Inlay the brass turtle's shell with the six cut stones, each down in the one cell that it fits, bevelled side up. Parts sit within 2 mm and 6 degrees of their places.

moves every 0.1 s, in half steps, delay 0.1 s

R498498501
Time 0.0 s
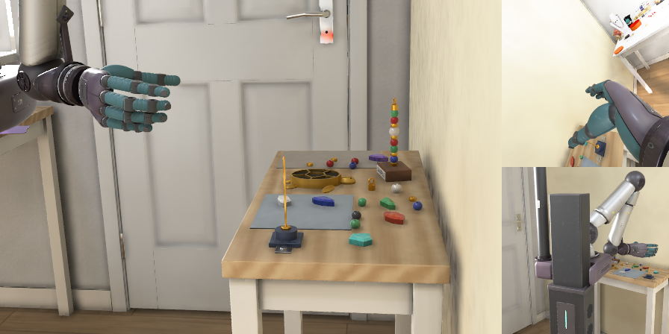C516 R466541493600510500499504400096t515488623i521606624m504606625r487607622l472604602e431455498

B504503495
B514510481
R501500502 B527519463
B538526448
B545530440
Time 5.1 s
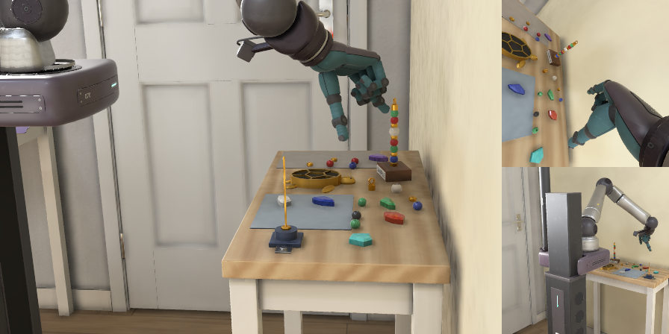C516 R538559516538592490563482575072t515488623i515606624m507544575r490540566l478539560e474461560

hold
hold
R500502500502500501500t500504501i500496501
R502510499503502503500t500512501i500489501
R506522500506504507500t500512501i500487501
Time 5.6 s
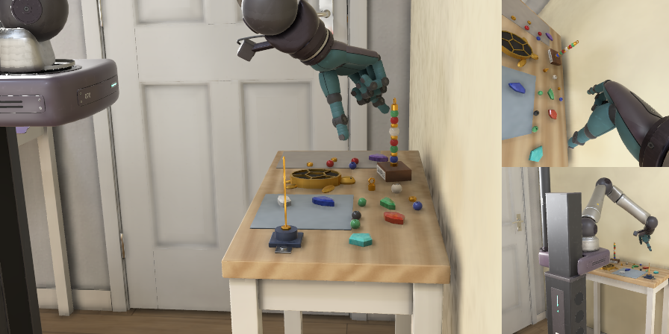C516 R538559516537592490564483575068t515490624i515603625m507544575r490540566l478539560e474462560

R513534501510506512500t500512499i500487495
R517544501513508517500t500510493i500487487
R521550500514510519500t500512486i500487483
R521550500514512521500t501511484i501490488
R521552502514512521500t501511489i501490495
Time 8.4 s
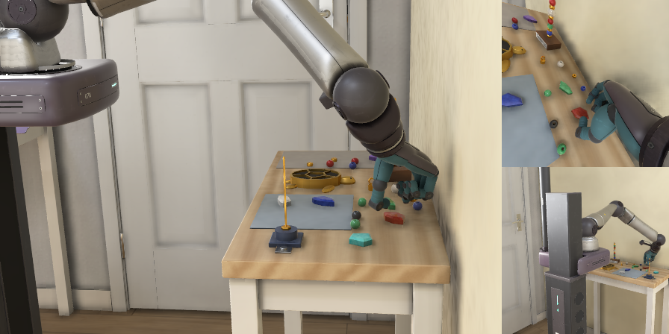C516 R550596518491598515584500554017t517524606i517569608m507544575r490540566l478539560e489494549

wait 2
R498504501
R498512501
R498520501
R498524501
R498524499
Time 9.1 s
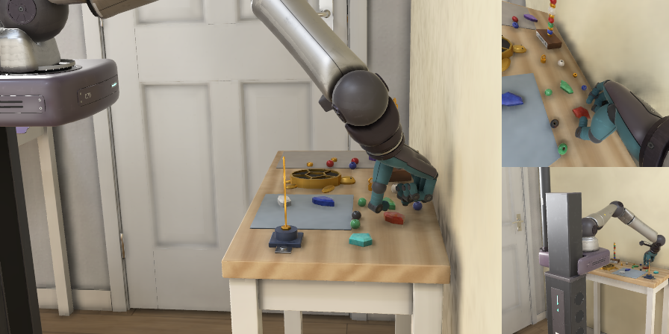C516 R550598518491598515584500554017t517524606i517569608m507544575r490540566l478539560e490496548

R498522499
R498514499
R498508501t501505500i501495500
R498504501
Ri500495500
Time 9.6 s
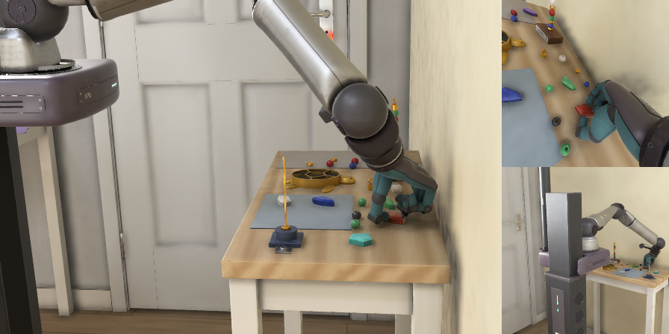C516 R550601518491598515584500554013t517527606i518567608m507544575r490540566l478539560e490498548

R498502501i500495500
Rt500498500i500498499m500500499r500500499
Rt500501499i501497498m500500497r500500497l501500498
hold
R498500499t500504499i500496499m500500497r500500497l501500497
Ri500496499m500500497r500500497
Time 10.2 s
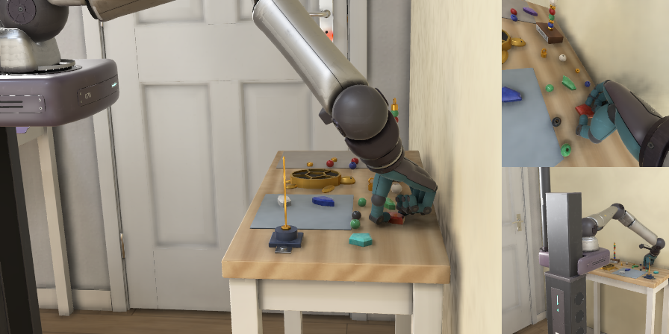C516 R550602518491598515584500554010t518528606i518564607m507544572r490540564l479539558e490498548

R498496499m500500497r500500497l500500498
R498490501m500500497r500500497l500500498
R493474506499490498500
R488454516499476496500m500500497r500501498l500501498
R475442530498454492500
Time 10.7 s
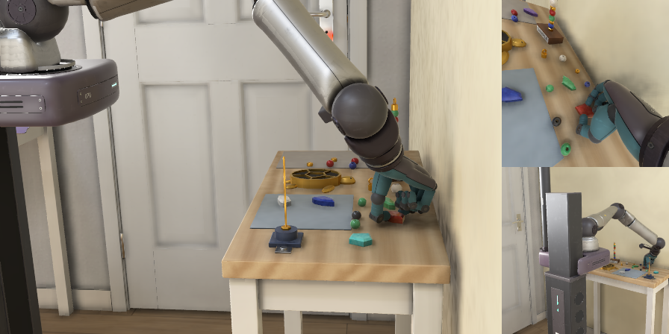C516 R550600519491598515583500556010t518529606i518564608m507544568r490540560l479539555e490496548

R466444547497430488500
R455456561498412486500m500501498r500501499l500501499e497486526
R453472569498402486500
R452486572497396488500
R454494573495394489500r499501499
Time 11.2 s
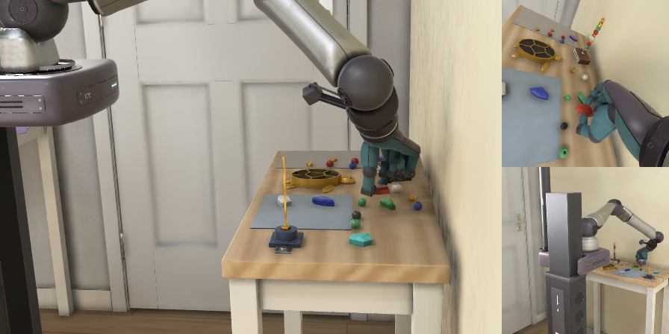C516 R543591529493599508545496589010t518529606i518564608m507545564r490541558l478541553e489493554

R456498573493394491500
R461498575494394493500
R464500577495394495500
R468498578493394498500
R472500577492394500500
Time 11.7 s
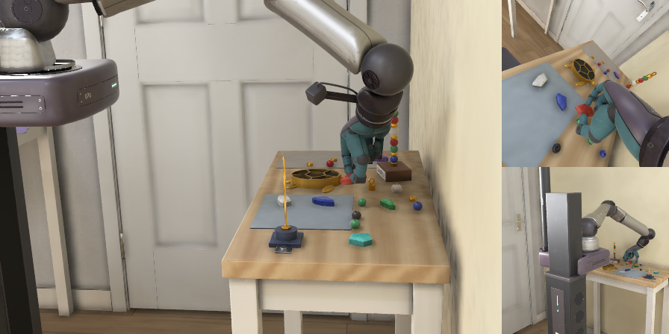C516 R535591544497600499473500596010t518529606i518564608m507545564r490542558l478541553e488495566

R475498580490394501500
R479498581490396503500
R484498582490396503500
R488498580489396505500
R490500582488396508500
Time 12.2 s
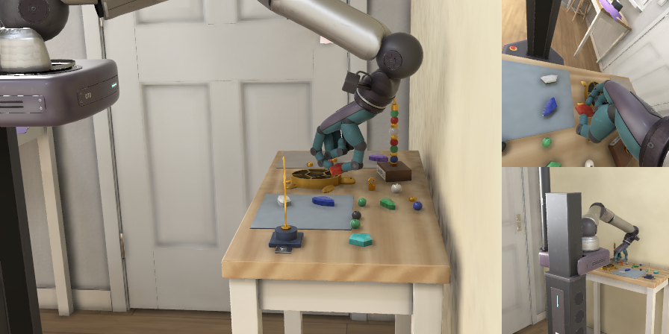C516 R531591559500600491416504554010t518529606i518564608m507545564r490542558l478541553e484499584

R491500579488402510500
R494504573488410510500
R496510557490430507500
R496514538493452506500
R497516520497474503500
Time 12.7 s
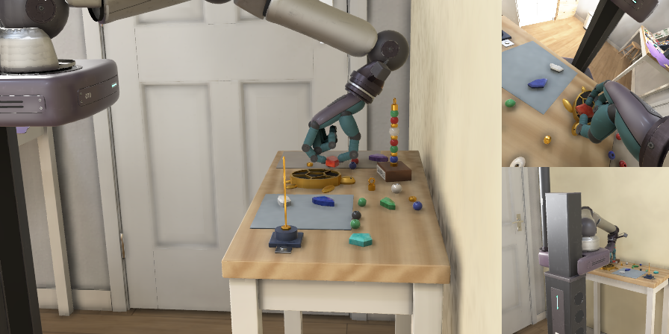C516 R530592574502599484400501494010t518529606i518564608m507545564r490542558l478541553e477505598

R498510507498488501500
R497506503
hold
R498502499
hold
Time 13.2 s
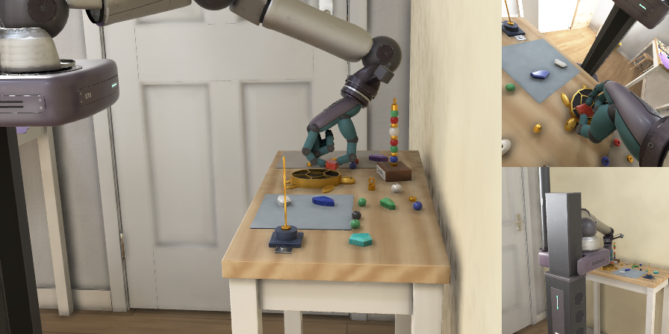C516 R530594576503598482401500486010t518529606i518564608m507545564r490542558l478541553e477507599

hold
hold
hold
R498502501
R500506500
R500510500
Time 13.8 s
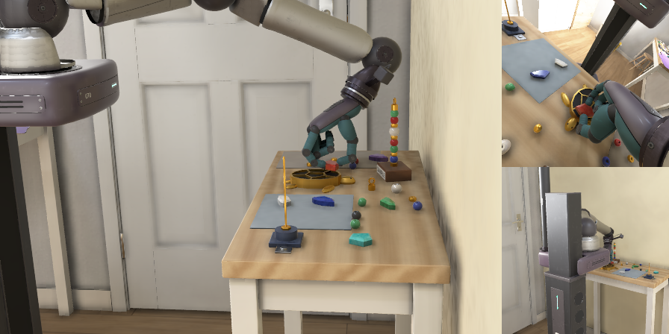C516 R530595576503598482401500486010t518529606i518564608m507545564r490542558l478541553e477507599

R499512498500502500500
R499512498
R498510499
R498508499t500503499i500496499
Rt500502500i500498500
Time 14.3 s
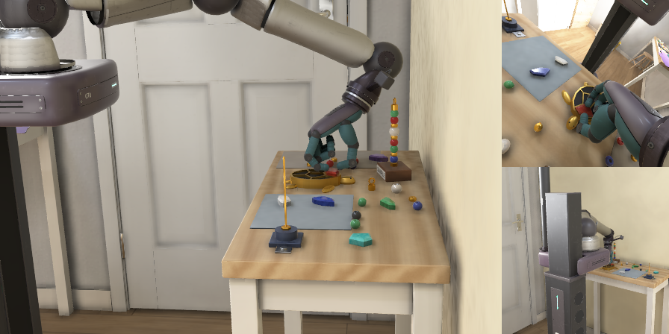C516 R531597576502598482401500487005t518531605i518559606m507545564r490542558l478541553e478509598

R498506499t500501500i500501501m500499502r500500502l501499501
Rt500497501i499505502m500500506r500500504l501499504
R498502499t500494502i499508502r501497505l500499504
R498496499i498509503m500500506r500499506
R498488499i498509503m500500502r500499505l500500502
R496484499t500505500i500499503m500499504l501499503
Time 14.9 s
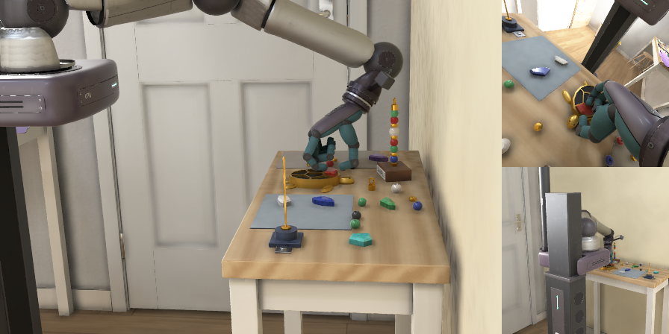C516 R531596576502598482401500487014t518526607i517567607m507544572r490540565l478540557e478509598

Ri500496501
R498492499
R498502499t500503499i501495499
R499508498
R498508499t500501500
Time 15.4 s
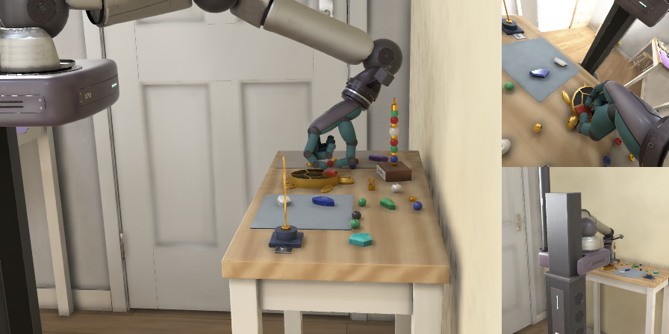C516 R530596576502598482401500487004t518533606i518561608m507544574r490540566l479539559e477508599

Rt500502500i500499500
Rt500499500i500499500r500500499
Rt500501499i500496499m500500498r500500497l500501498
Rt500502498m500500497l501500497
Rm500500497r500500497l501500497
R499496498503500497500t500501500i500500499l501500499
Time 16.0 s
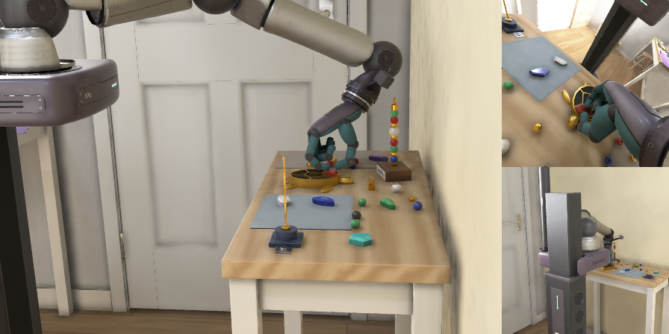C516 R530596576502598482401500487001t518534605i519556607m507544572r490540564l479539557e477509599

R500490500506502492500t500496501i499506501m500500501r500500501l500500501
R504476507512514484500t499492500i498512501m499500502r500500502
R512462520520534476500t499490502i498512502r500500502l500500502
R522458533528554467500m500500502r500500502l500500502
R533462543534574465500t500496501i500503500
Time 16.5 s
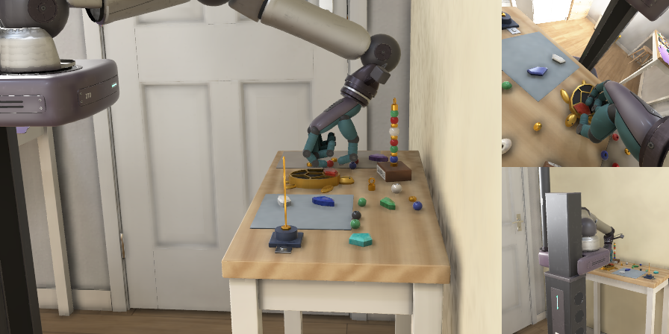C516 R532593578510599489401510497014t517526606i517568608m506543573r490540565l479539558e476500599

R539474551537584469500m500500501
R542484554540590472500
R544492558540592478500
R543494556539594485500
R546496558538594493500
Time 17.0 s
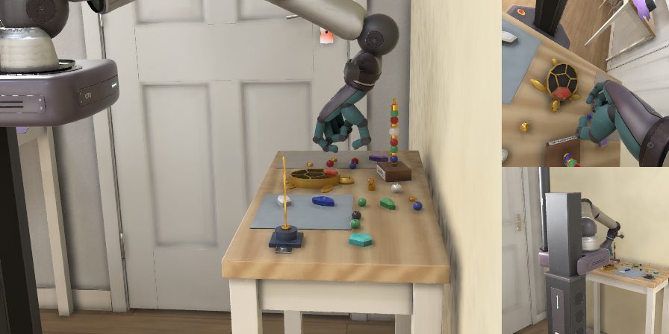C516 R541589589528596502420522556017t517524607i517570608m506543574r490540566l479539559e477489594

R546496558535594500500
R546496560531594506500
R546498560528594511500
R546500560523594516500
R546502560520594519500
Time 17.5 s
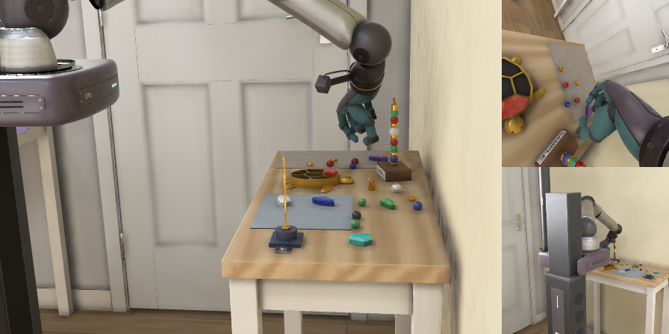C516 R550589601528596504471504596017t517524607i517570608m506543574r490540566l479539559e477487591

R542508554514590521500
R537518550508580523500
R530526539504562522500
R520528526500542521500
R510524514496524516500
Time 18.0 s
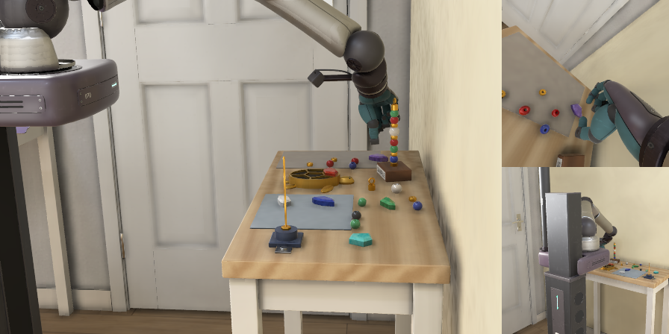C516 R558592611514599499526497597017t517524607i517570608m506543574r490540566l479539559e476491595

R504516505
R501508502
hold
hold
hold
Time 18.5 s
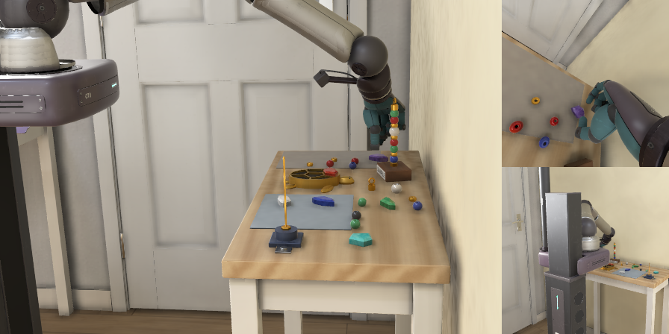C516 R559595612508600497533501594017t517524607i517570608m506543574r490540566l479539559e477493596

R498506499
R498512499
R498522501
R498524501
R498526501
R498522499
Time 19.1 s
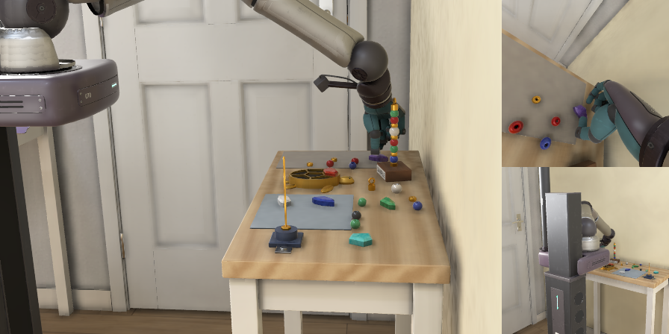C516 R559598612508600497533500594017t517524607i517570608m506543574r490540566l479539559e477496596

R498516499
Rt500505500i500495500
R498504499
R498502499i500495500
Ri501495500
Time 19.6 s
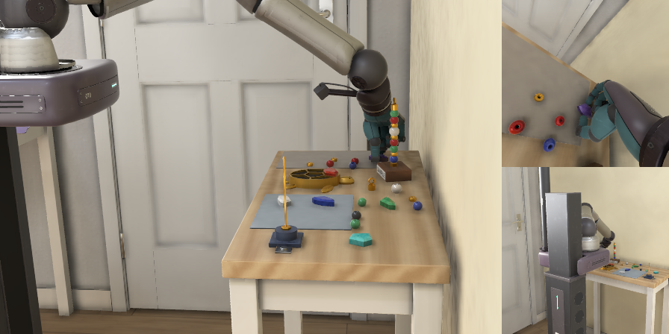C516 R559601612508600497533501594011t517528607i517566608m506543574r490540566l479539559e478498596

Rt500498499i500499499
Rt500501498i500497498m500500498r500501498l500500498
Rm500500497r500500497
Rt501503499m500500497r500500497l501500497
Rm500500497r500500497
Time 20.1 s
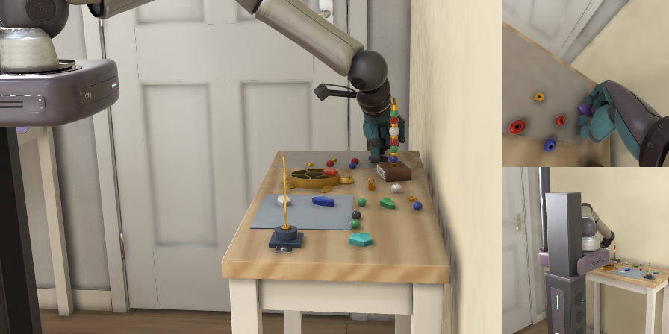C516 R559602612508600497533501594011t517528606i518564607m506543572r490540564l478539558e478498596

R498494499i500497500m500500497r500500497l501501498
R498488499m500500497r500500497l500500498
R492474494502510499500i501496499m500500497l500500498
R479454483502524501500m500500497r500501498l500501498
R462444469504548501500m500501498
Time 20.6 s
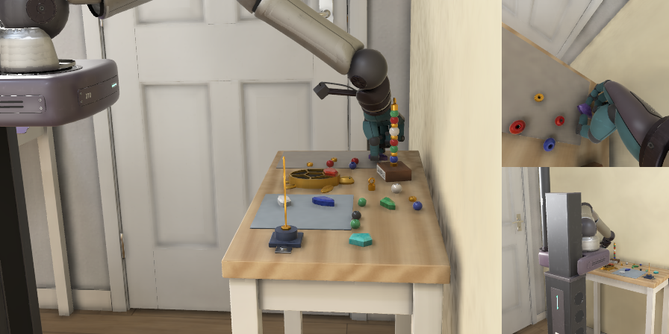C516 R558600612508600497535500594010t518528606i518565608m506544567r490540560l479540554e477494596

R441444454503572503500m500501498r500501498l500501499
R426458444503590503500i500496498r500501498
R415474435503600503500
R412488431501604504500e427432542
R409496428499606504500e424450548
